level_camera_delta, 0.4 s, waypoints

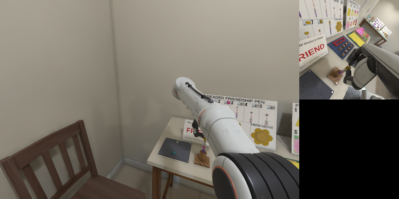R 282 396 548, 0 100 0, 98 0 -18, 6, tips 24 47 154, 25 86 157, 9 62 98, -14 58 86, -31 57 78. Base. Camera 540, 0 32 95, 100 0 0

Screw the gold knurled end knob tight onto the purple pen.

R502499500501423500499t500500500i500500500m500500507r500499508l501499506 B500500500
